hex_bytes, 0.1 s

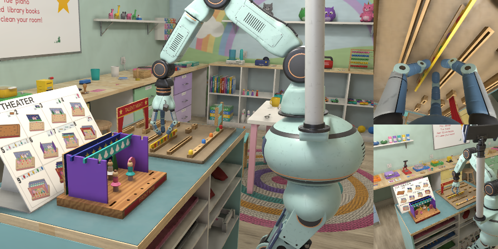R -85 416 1507, 1 100 0, -93 0 36, 25, tips 0 -21 146, 18 10 146, -18 11 147. Base. Camera 476, 1 25 97, 100 -2 0

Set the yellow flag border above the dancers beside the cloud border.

8067F9868800800800DDC8008427FA7CB7E780182E7E37FE800800800
